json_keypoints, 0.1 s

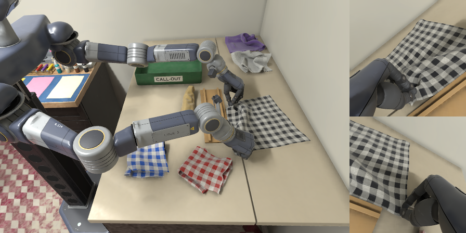R 765 -163 15, 1 17 -98, 100 -8 0, 0, tips 16 40 125, 16 53 125, 7 43 72, -10 40 65, -21 39 59. L 773 64 41, -2 -12 -99, -99 14 0, 0, tips 14 -41 125, 23 -46 124, 6 -52 126, -10 -43 56, -22 -42 51. Base. Camera 602 -631 641, -8 71 -70, 100 4 -7
{"right": {"points": [763.7, -183.7, 133.4, 755.2, -162.1, 15.2, 775.1, -163.8, 15.2], "thumb": [15.7, 40.3, 124.6], "index": [16.5, 53.2, 125.5], "middle": [6.7, 43.2, 72.5], "ring": [-9.6, 40.0, 65.2], "little": [-21.1, 38.9, 59.0]}, "left": {"points": [775.4, 78.2, 160.0, 763.4, 65.3, 40.9, 783.2, 62.5, 40.9], "thumb": [14.3, -41.0, 124.6], "index": [23.0, -45.9, 124.2], "middle": [5.8, -52.2, 125.9], "ring": [-9.9, -43.3, 55.8], "little": [-21.8, -42.0, 50.8]}, "base": [0.0, 0.0, 0.000]}

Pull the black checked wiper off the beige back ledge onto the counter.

{"right": {"points": [763.8, -184.1, 136.3, 755.0, -162.7, 18.2, 774.9, -164.4, 18.1], "thumb": [14.9, 40.7, 124.5], "index": [16.5, 52.8, 125.7], "middle": [6.7, 43.2, 72.6], "ring": [-9.7, 39.9, 65.3], "little": [-20.9, 38.9, 59.0]}, "left": {"points": [775.6, 78.3, 159.9, 763.6, 65.3, 40.7, 783.4, 62.5, 40.7], "thumb": [17.1, -59.5, 117.3], "index": [20.5, -38.7, 121.2], "middle": [5.3, -42.9, 121.4], "ring": [-10.0, -43.6, 55.6], "little": [-21.5, -42.0, 50.8]}}
